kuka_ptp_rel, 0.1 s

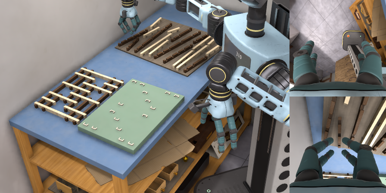R joints 88 88 -85 50 -92 92 6, 331 -719 903, 1 0 -100, -72 69 0, 19, tips 19 -18 131, 19 18 131, -19 18 131, -19 -18 131. L joints 140 79 -106 118 -64 115 -46, 342 328 1086, 0 0 -100, 0 -100 0, 112, tips 19 65 131, 19 -65 131, -19 -65 131, -19 65 131. Torso joints 622. Base. Camera 770 1152 1911, -20 -77 -60, -95 29 -6

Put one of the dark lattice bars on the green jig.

R: PTP_REL {A1 -1.34, A2 1.04, A3 -0.88, A4 1.80, A5 1.05, A6 -2.06, A7 1.24}
R: GRIP(19.7)
